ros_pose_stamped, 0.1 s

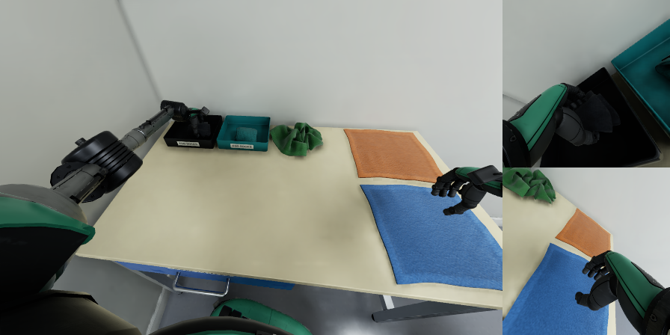R 507 -324 930, -1 0 -100, 100 8 -1, 41, tips 15 19 124, 21 75 126, 4 75 125, -13 75 122, -27 77 109. L 695 512 846, 16 6 -99, -94 -29 -17, 64, tips 15 -7 125, 21 -86 125, 4 -86 125, -12 -87 121, -27 -89 109. Base. Head 20 42. Camera 118 29 1328, 63 25 -73, 34 -94 -3
right_pose: {position: {x: 0.5070, y: -0.3243, z: 0.9299}, orientation: {x: -0.677, y: -0.736, z: 0.003, w: 0.004}}
right_gripper: {position: 0.0406}
right_thumb: {thumb_x: 0.0151, thumb_y: 0.0190, thumb_z: 0.1243}
right_index: {index_x: 0.0211, index_y: 0.0745, index_z: 0.1258}
right_middle: {middle_x: 0.0039, middle_y: 0.0746, middle_z: 0.1254}
right_ring: {ring_x: -0.0129, ring_y: 0.0747, ring_z: 0.1216}
right_little: {little_x: -0.0273, little_y: 0.0770, little_z: 0.1093}
left_pose: {position: {x: 0.6952, y: 0.5117, z: 0.8457}, orientation: {x: -0.803, y: 0.590, z: -0.046, w: 0.072}}
left_gripper: {position: 0.0644}
left_thumb: {thumb_x: 0.0149, thumb_y: -0.0069, thumb_z: 0.1246}
left_index: {index_x: 0.0215, index_y: -0.0864, index_z: 0.1253}
left_middle: {middle_x: 0.0041, middle_y: -0.0861, middle_z: 0.1251}
left_ring: {ring_x: -0.0124, ring_y: -0.0867, ring_z: 0.1212}
left_little: {little_x: -0.0273, little_y: -0.0888, little_z: 0.1093}
base: {forward: 0.0000, left: 0.0000, turn_left: 0.000}
head: {pan: 0.349, tilt: 0.732}

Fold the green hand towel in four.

right_pose: {position: {x: 0.5072, y: -0.3244, z: 0.9300}, orientation: {x: -0.677, y: -0.736, z: 0.003, w: 0.004}}
right_gripper: {position: 0.0404}
right_thumb: {thumb_x: 0.0149, thumb_y: 0.0191, thumb_z: 0.1243}
right_middle: {middle_x: 0.0043, middle_y: 0.0747, middle_z: 0.1259}
right_ring: {ring_x: -0.0128, ring_y: 0.0744, ring_z: 0.1216}
right_little: {little_x: -0.0275, little_y: 0.0770, little_z: 0.1088}
left_pose: {position: {x: 0.6945, y: 0.5113, z: 0.8453}, orientation: {x: -0.803, y: 0.590, z: -0.044, w: 0.068}}
left_gripper: {position: 0.0649}
left_thumb: {thumb_x: 0.0150, thumb_y: -0.0064, thumb_z: 0.1241}
left_index: {index_x: 0.0214, index_y: -0.0865, index_z: 0.1254}
left_middle: {middle_x: 0.0040, middle_y: -0.0859, middle_z: 0.1252}
left_ring: {ring_x: -0.0126, ring_y: -0.0861, ring_z: 0.1216}
left_little: {little_x: -0.0269, little_y: -0.0882, little_z: 0.1093}
base: {forward: 0.0000, left: 0.0001, turn_left: 0.000}
